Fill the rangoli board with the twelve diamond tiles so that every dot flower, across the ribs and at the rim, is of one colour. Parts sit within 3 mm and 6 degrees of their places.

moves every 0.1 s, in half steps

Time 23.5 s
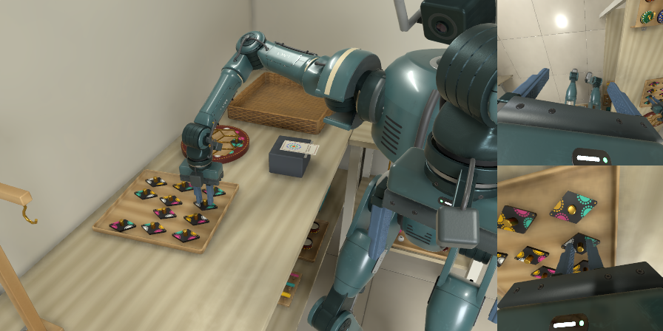C534 R460679476500600499596500472024e500587530 L540580319500600499426500567110e611539340

hold
R500500500500500500476
hold
hold
hold
hold
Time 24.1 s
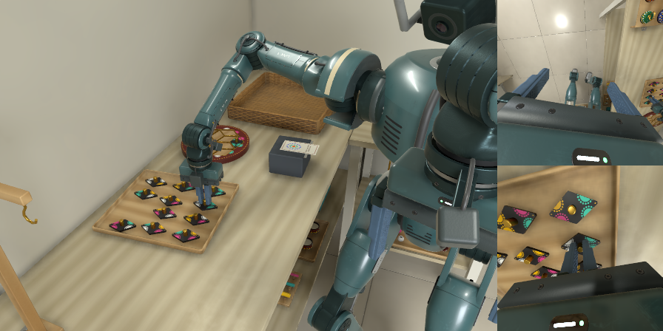C534 R460679476500600499596500472011e500587530 L540580319500600499426500567110e611539340

hold
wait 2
R500484502
R502468510500498500500
R505456540500488500500
R510452572500476500500e562474539
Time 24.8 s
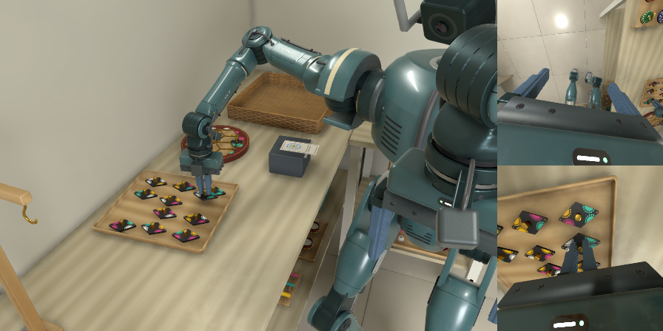C534 R461672482499600499598500478011e504585533 L540580319500600499426500567110e611539340

R515460601500468500500e577472542
R517470619500462500500e585472540
R516480628500458498500e579474531
R517488629502458498500e573480525
R518496627502458500500e561488517
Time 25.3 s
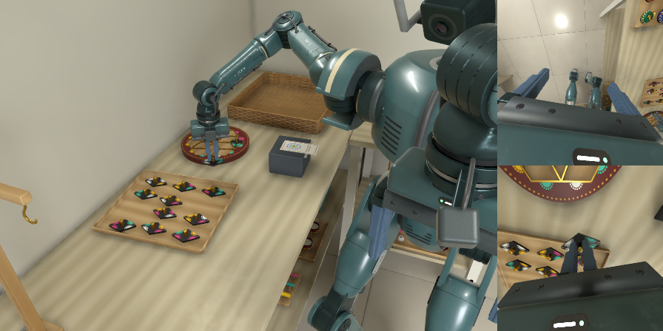C534 R465666515499600498599501515011e526578543 L540580319500600499426500567110e611539340

R518498627502458500500e552494513
R517504619500462500500e543502511
R515508601500466500500e528510508
R510514572502476500500e513514505
R505516540502486500500
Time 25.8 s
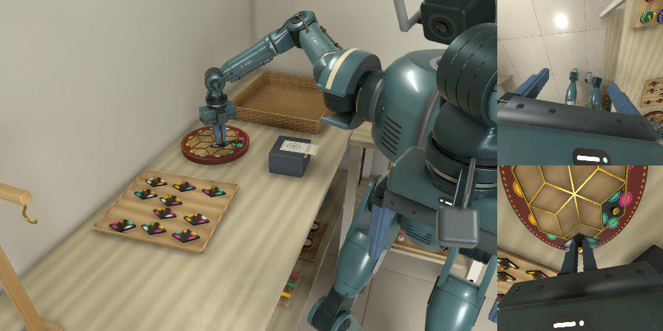C534 R468668542499600498591502542011e536579546 L540580320500600499426500567110e611539340

R502518516502492500500
R501518504
R500516500
R500514500
R500510498
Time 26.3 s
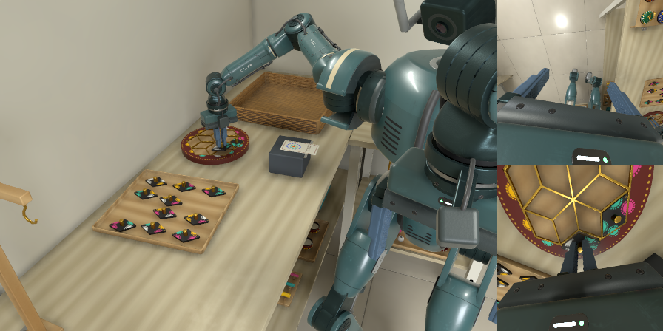C534 R469673543499600499589501545011e535581546 L540580319500600499426500567110e611539340

R500508498
R500506500
hold
R500502500
hold
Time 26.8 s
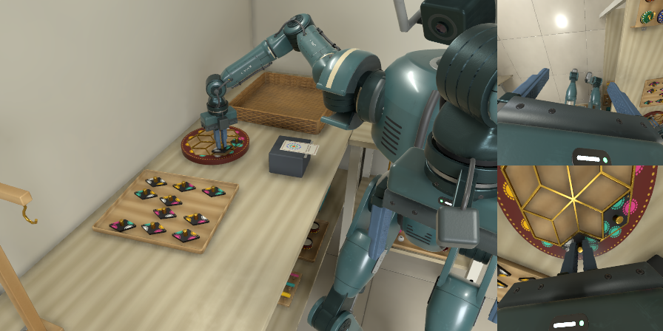C534 R468674543499600499590501545011e534581546 L540580319500600499426500567110e611539340

hold
hold
R502506498
R503514497
R502516498
R500514500
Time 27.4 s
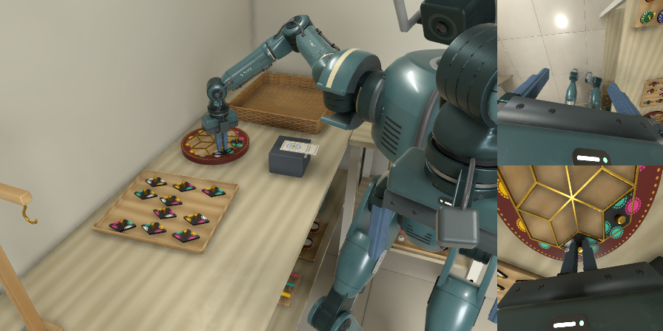C534 R469677542499600499590501545011e534582546 L540580319500600499426500567110e611539340

R500508500
R500504500
hold
hold
R500502500500500500513
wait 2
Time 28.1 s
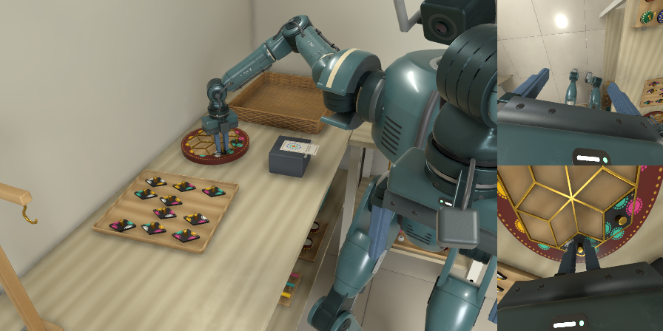C534 R469677542499600499590501545021e533582546 L540580319500600499426500567110e611539340

hold
R500492500
R500480500
R498468482500506500500
R492462455500514500500
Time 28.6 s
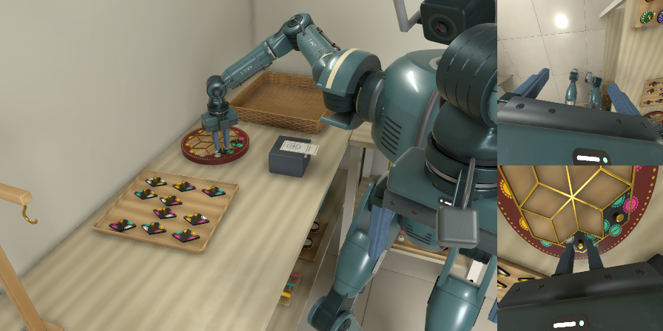C534 R469673541499600499590501543024e534580546 L540580320500600499426500567110e611539340

R485466425500522500500e487486495
R481476398500530500500e472494492
R478488386498534500500e459498489
R478496382498536500500e450504487
R478500382500536500500e441510483
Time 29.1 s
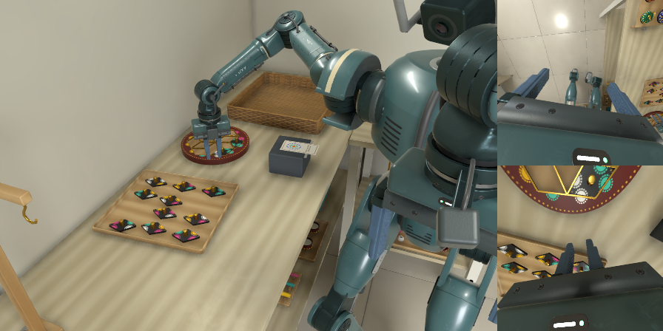C534 R464667514499600498599501517024e526578543 L540580319500600499426500567110e611540340

R477500380500536500500e431518477
R477502380498536500500e430524473
R479502380498538500500e427526465
R479504382500538500500e423532458
R479504382500536500500e423536452
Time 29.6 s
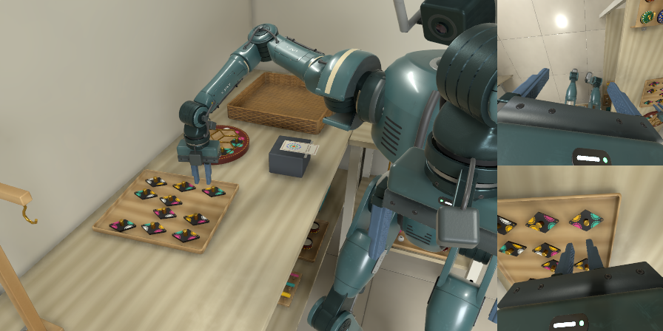C534 R459668481500600499598500483024e506585534 L540580319500600499426500567110e611539340

R480506392498534502500
R483510407498528502500
R489514435500520500500
R493520471500510500500
R499518494
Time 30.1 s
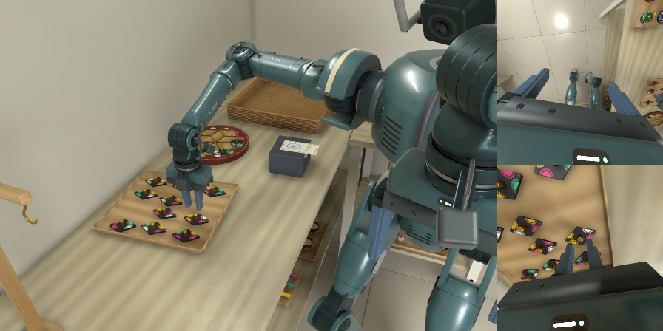C534 R455671461500600499592500462024e492592523 L540580319500600499426500567110e611539340

hold
hold
hold
R500512502
R503522503
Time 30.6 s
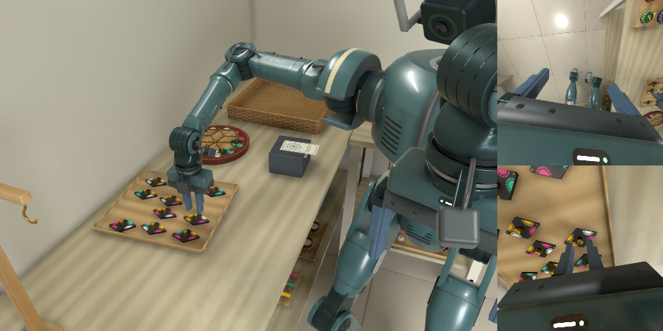C534 R455673461499600499592500462024e492592523 L540580319500600499426500567110e611539340

R503528505
R501528504
R500522502
R500512500
R500506500
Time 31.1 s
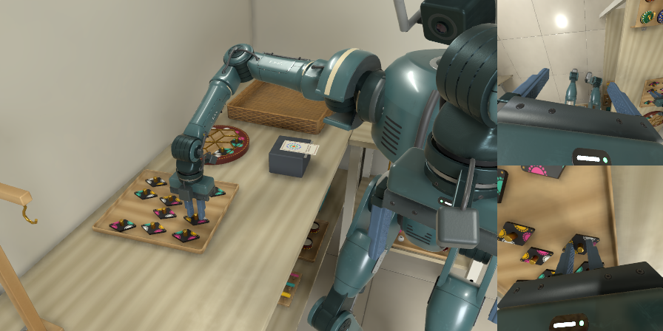C534 R456679461499600499592500462024e491593522 L540580319500600499426500567110e611539340

hold
hold
R500500500500500500476
hold
hold
hold
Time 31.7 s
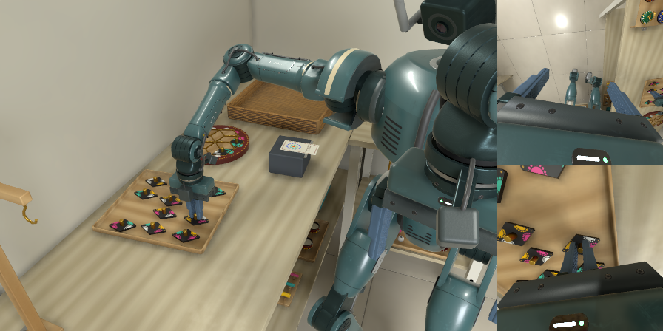C534 R456679461499600499592500462011e491593522 L540580319500600499426500567110e611539340

hold
hold
R500486500
R499470506
R500458535500494500500
R499454568500488500500
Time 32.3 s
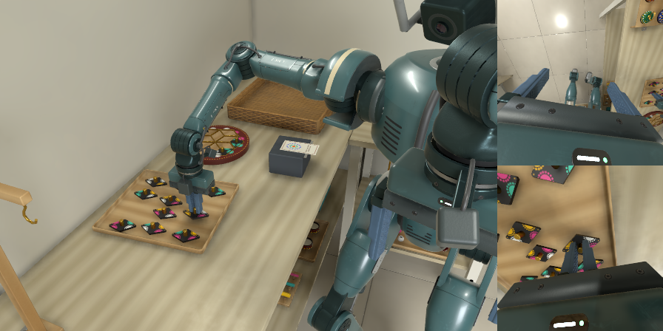C534 R455674464499600499593500463011e494591525 L540580319500600499426500567110e611539340

R499460597500484498500
R499468613500482498500e570472554
R499478621500480500500
R501488625502478500500
R502494627502478500500
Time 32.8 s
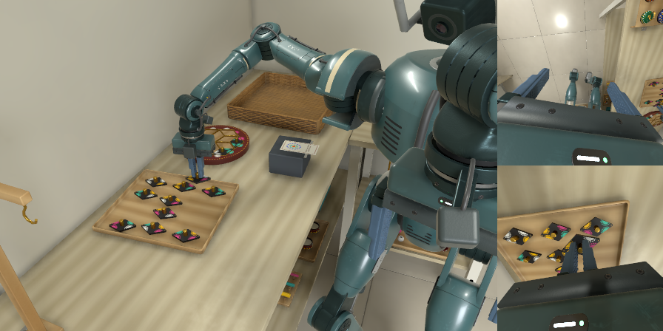C534 R455666495500600498598500480011e511583538 L540580319500600500426500567110e611539340

R499498623500480500500
R500498625500480500500e543494519
R499498623502478500500e538500516
R500498625502478500500e529504512
R501498623500478500500
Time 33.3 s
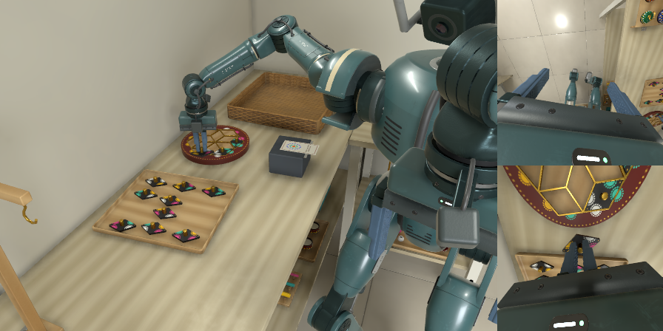C534 R454666529499600498600501500011e523581543 L540580319500600499426500567110e611540340

R501498625500478500500
R499498623502478500500
R499500623502478500500
R500504619500478500500
R502508610500482500500
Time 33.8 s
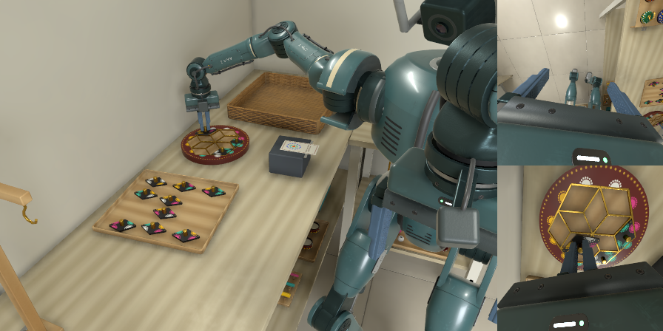C534 R454666563499600498598501520011e522586543 L540580319499600499426500567110e611540340

R501512594502484500500
R498516566502488500500
R498518537502492500500
R500518516
R499516506
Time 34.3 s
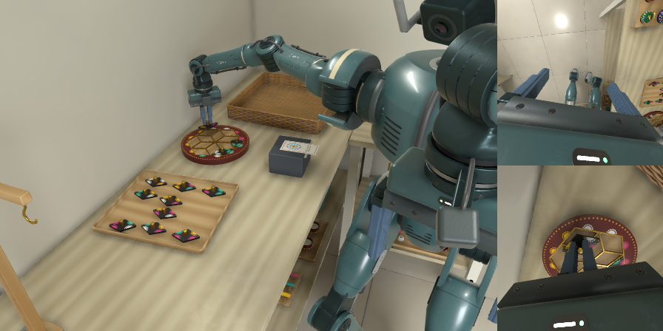C534 R454671579500600498596501529011e514594540 L540580319500600499426500567110e611540340

R500516500
R500514498
R500512498
R500508500
R500506500
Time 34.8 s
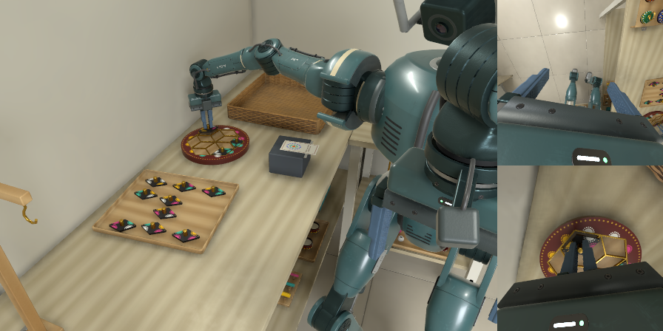C534 R453674579500600499596501529011e513596539 L540580319500600499426500567110e611540340

R500504500
hold
hold
hold
R498506502
R497510503
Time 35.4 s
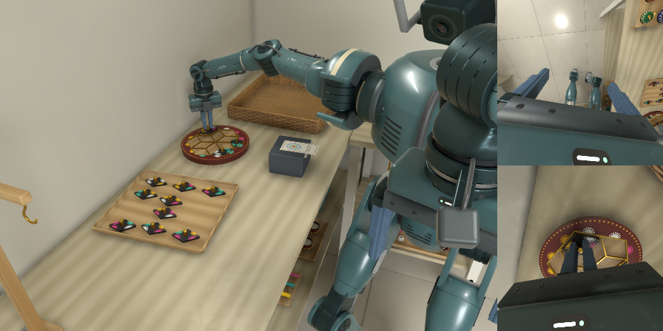C534 R453675579500600499596501529011e512597539 L540580319500600499426500567110e611540340

R496512501
R500512500
R500508500
R500504500
hold
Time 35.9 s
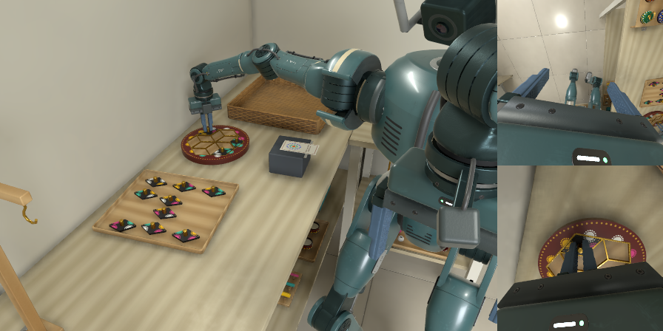C534 R453677579499600499596501529011e511598538 L540580319500600499426500567110e611540340

hold
R500502500500500500513
hold
hold
hold
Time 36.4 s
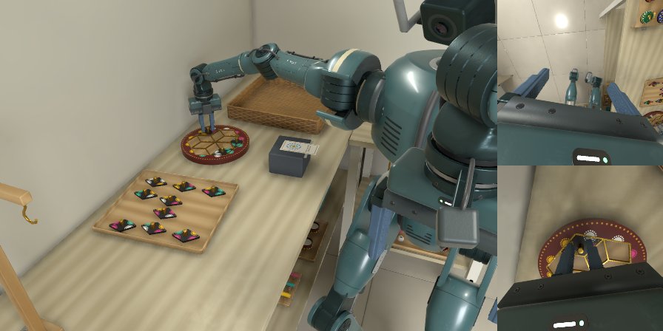C534 R453678579499600499596501529024e511598538 L540580319500600499426500567110e611540340

R500492500
R500478500
R493468485
R481460459e517472513
R466462432
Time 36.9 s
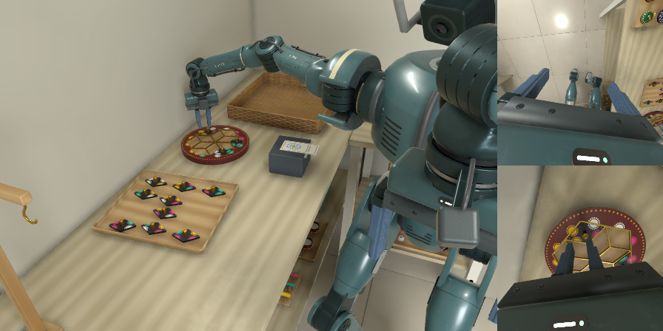C534 R450670573499600499596501529024e514594539 L540580319500600499426500567110e611540340

R455472410
R448484395
R447494391
R447500391
R449502391
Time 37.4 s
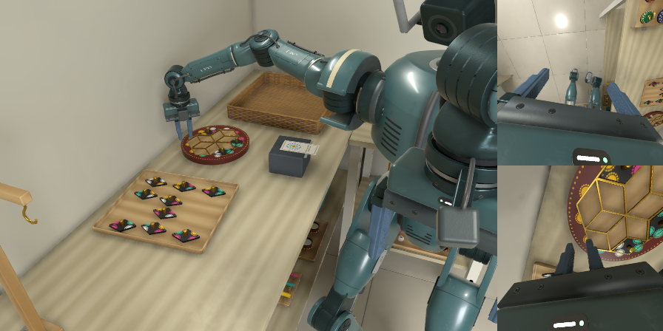C534 R437667544500600499596501529024e509588537 L540580319500600499426500567110e611540340

R449502391e462510476
R449502391e458516470
R447502391
R449502391
R449502393
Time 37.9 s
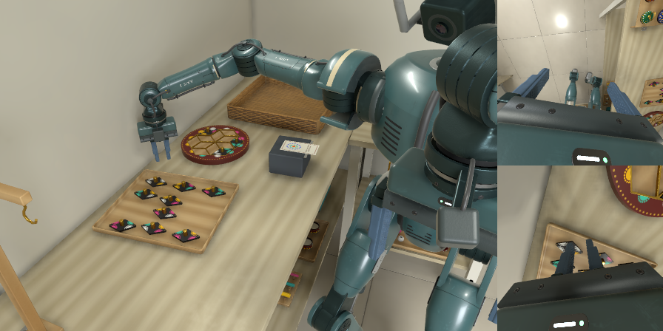C534 R423667514500600498596500529024e496591527 L540580319500600499426500567110e611540340

R450504395
R453506400500500502500
R460510413
R472514441
R486520474
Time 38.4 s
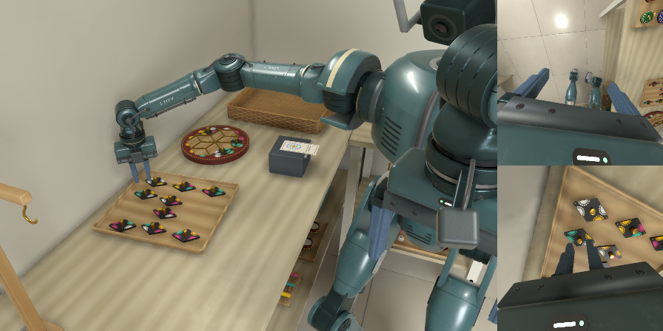C534 R413669492500600499596501529024e484596513 L540580319500600499426500567110e611540340

R497518495
hold
hold
hold
R500512500
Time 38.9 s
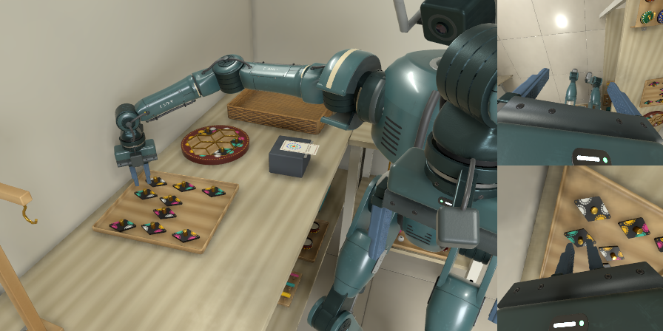C534 R413671492499600499596501529024e483596512 L540580319500600499426500567110e611540340

R500524498
R500530498
R500530500
R500522500
R500514500
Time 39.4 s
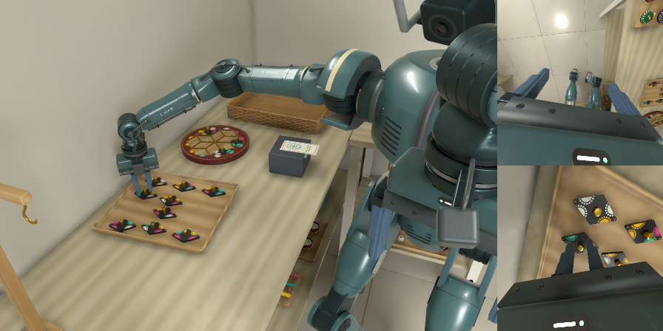C534 R413678491499600499596501529024e482598509 L540580319500600499426500567110e611540340

hold
hold
R498500500500500500476
hold
R500500500
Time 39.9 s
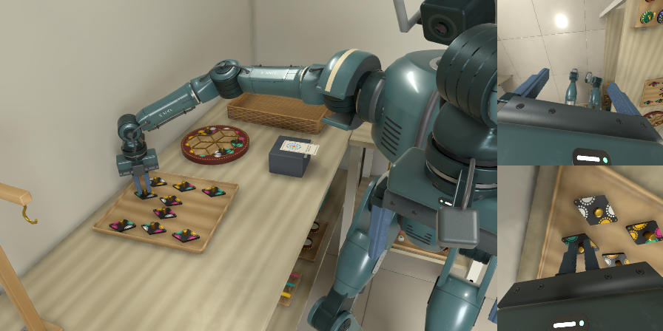C534 R413679491499600499596501529012e482599509 L540580319500600499426500567110e611540340

hold
hold
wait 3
R502486500500502500500
R503472503500508500500
R512466518500532500500
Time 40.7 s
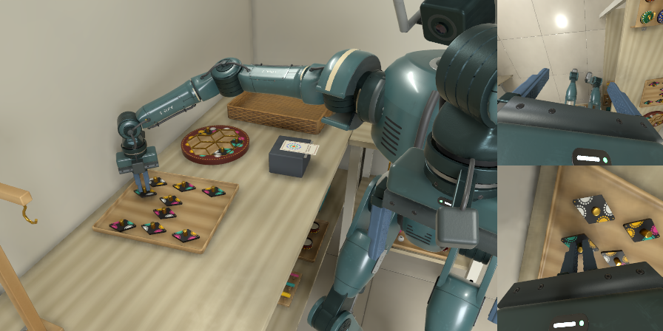C534 R413676492499600499597501526011e483598510 L540580319500600499426500567110e611540340

R521466530500560500500
R530468540500580500500
R533474546500590500500
R533482548498594500500
R534486550500596500500
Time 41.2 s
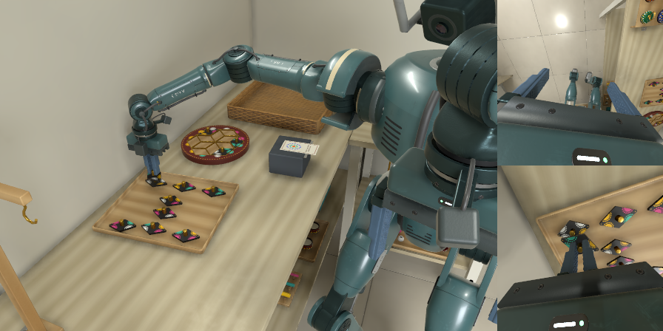C534 R421669503499600499589500454011e491593522 L540580319500600499426500567110e611540340

R535488547500596500500e537490537 Le500500498
R535490547500594500500e537494535
R533494548500596500500
R534496550500596500500
R533496548500596500500
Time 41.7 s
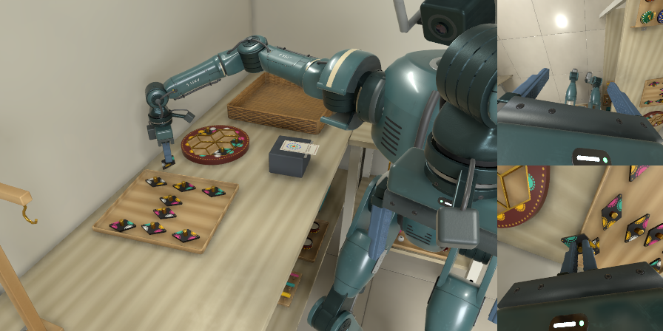C534 R430666516499600499519499402011e501590532 L540580319500600499426500567110e611540340

R535498547500594500500e537492527
R536498549500596500500
R533498548500594500500
R533500548500594500500
R533500548500594500500e533490517
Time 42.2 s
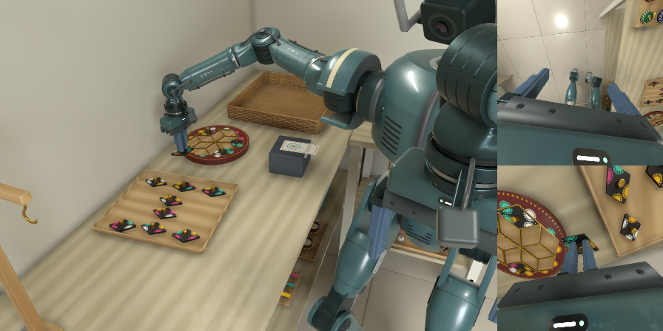C534 R439666529499600499434499425011e511586538 L540580319500600499426500567110e611539340

R536500549500596500500e535490517
R533502548500594500500e530490514
R530506542500584500500e525492511
R526508535500572500500
R518510527500552500500
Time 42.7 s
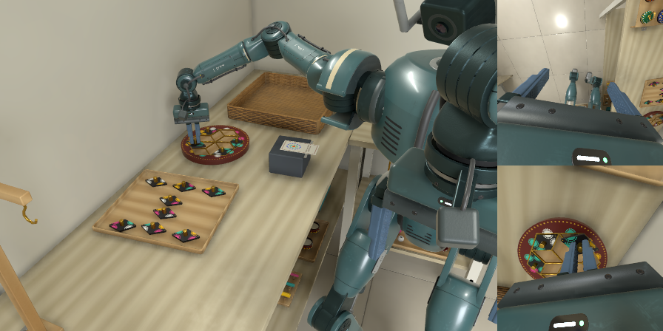C534 R448667542499600499400499497011e518584541 L540580319500600499426500567110e611540340

R512512516500530500500
R506514507500514500500
R500516502
R498516500
R500514500500500500500
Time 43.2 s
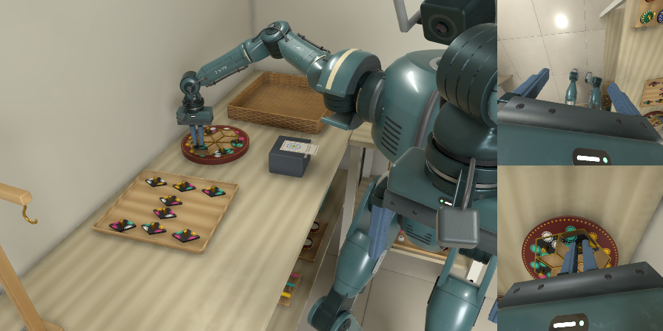C534 R449671544499600498401500512011e518584541 L540580319500600499426500567110e611540340

R500512500
R500508498
R500506498
R500504500
hold
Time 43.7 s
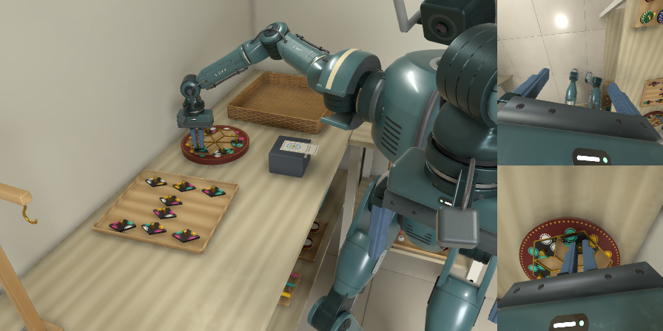C534 R449674544499600498401500512011e517585541 L540580319500600499426500567110e611540340

hold
hold
R502506500
R502514502
R502516500
R500514500
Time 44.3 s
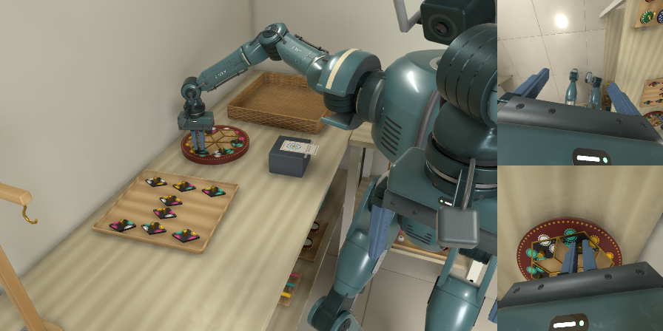C534 R450676544499600498401500512011e516585541 L540580319500600499426500567110e611540340

R500508500
hold
R500502500
hold
R500502500500500500513
hold
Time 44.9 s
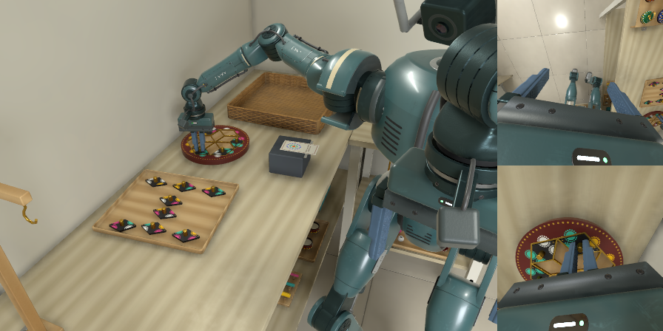C534 R450677544499600498401500512016e516586540 L540580319500600499426500567110e611540340

hold
hold
R500496500
R500484500
R499470494e513494505
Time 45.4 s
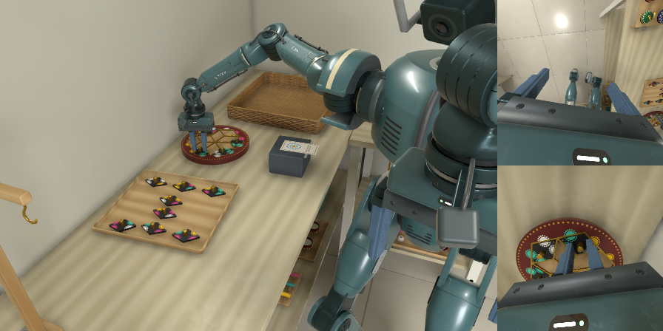C534 R450676544499600498401500512024e516585541 L540580319500600499426500567110e611540340

R489462461e509492502
R479462425e493490495
R472472396e477496489
R469484380
R466494374
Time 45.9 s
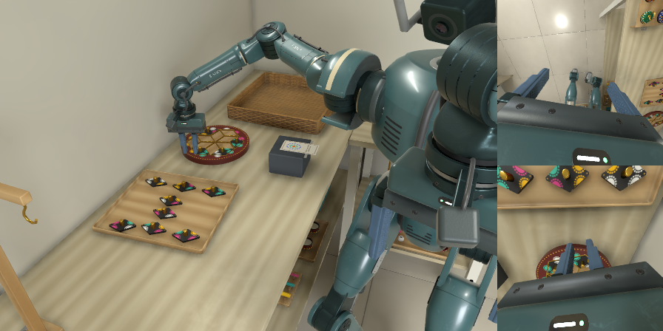C534 R444667522500600499401500512024e513584539 L540580319500600499426500567110e611539340

R465502373
R465504373
R468504376
R471508388500502502500
R475512407
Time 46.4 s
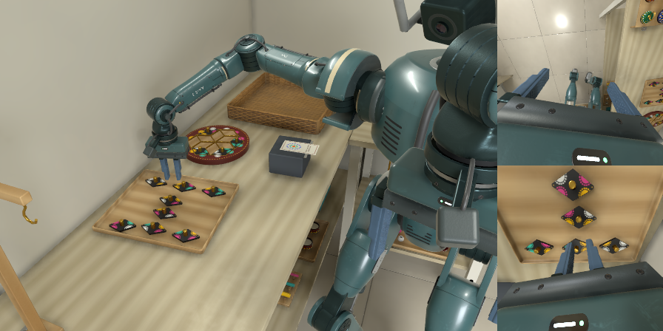C534 R436668488500600499401500512024e497589527 L540580319500600499426500567110e611540340

R486518446
R495522479
R499514496
hold
hold
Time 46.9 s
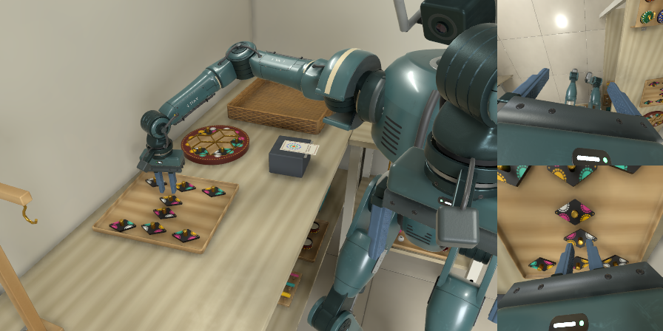C534 R434671481499600499401499513024e492592523 L540580319500600499426500567110e611540340

R500512502
R499524504
R498530502
R500530500
R500522502
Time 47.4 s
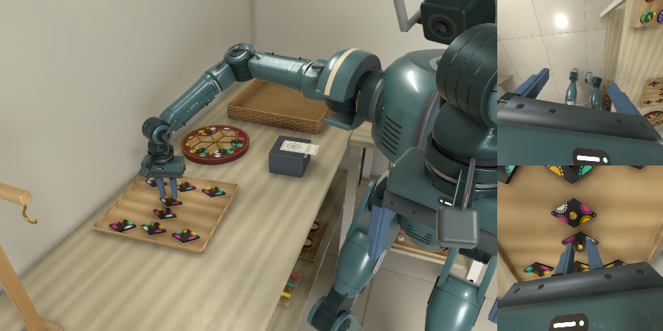C534 R434677481499600499401499513024e491593522 L540580319500600499426500567110e611540340

R500514502
hold
hold
R500500500500498500476
hold
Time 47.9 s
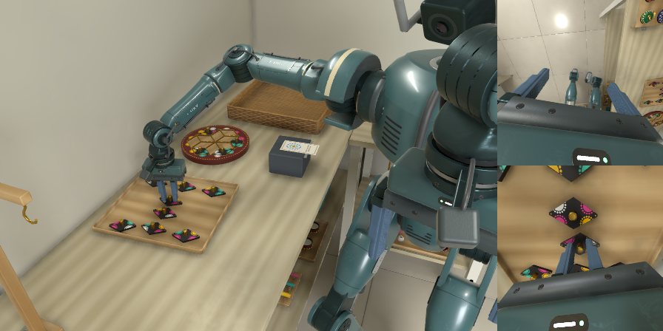C534 R434679481499600499401499512019e491593521 L540580319500600499426500567110e611540340

hold
hold
hold
hold
R500484502
R502468508500494500500
